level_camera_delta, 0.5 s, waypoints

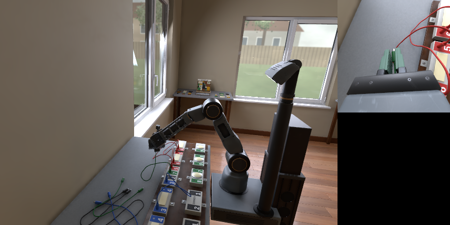R -64 578 1178, -12 58 80, 98 -5 19, 11. Base. Camera 677, 1 29 96, 100 -4 0

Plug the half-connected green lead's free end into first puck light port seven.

R618429440438508480489 B500500500
